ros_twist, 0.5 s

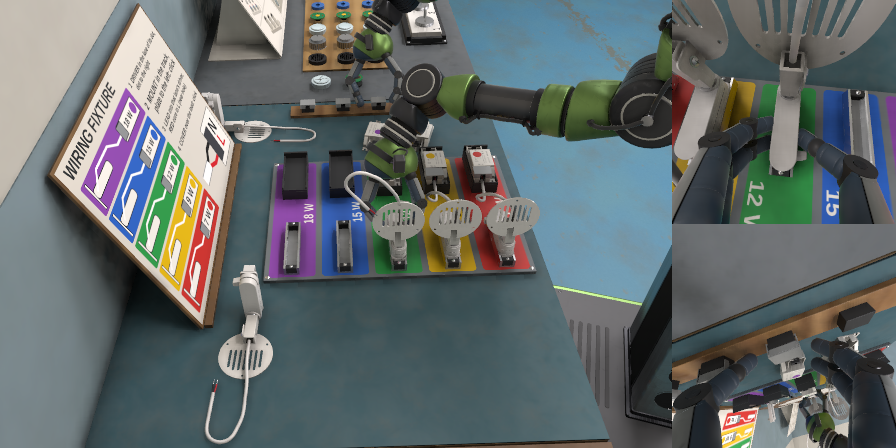R 629 -142 34, -24 57 -79, -97 -14 19, 58, tips 0 -38 146, 12 37 147, -12 37 147. L 485 259 41, -24 52 -82, 93 35 -5, 19, tips 0 19 143, 12 -17 146, -12 -17 146. Base. Camera 331 999 764, 24 -68 -69, -95 -31 -3

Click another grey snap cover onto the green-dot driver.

right_twist: {linear: {x: 0.000, y: 0.000, z: 0.000}, angular: {x: 0.00, y: 0.00, z: 0.00}}
right_gripper: {position: 0.030}
right_thumb: {thumb_x: 0.000, thumb_y: 0.032, thumb_z: 0.000}
right_index: {index_x: 0.000, index_y: -0.032, index_z: 0.000}
right_middle: {middle_x: 0.000, middle_y: -0.030, middle_z: 0.000}
left_twist: {linear: {x: 0.000, y: -0.002, z: 0.003}, angular: {x: 0.00, y: 0.00, z: 0.00}}
left_gripper: {position: 0.022}
left_thumb: {thumb_x: 0.000, thumb_y: 0.059, thumb_z: 0.028}
left_index: {index_x: 0.000, index_y: -0.052, index_z: 0.021}
left_middle: {middle_x: 0.000, middle_y: -0.052, middle_z: 0.021}
cmd_vel: {linear: {x: 0.000, y: 0.000}, angular: {z: 0.000}}
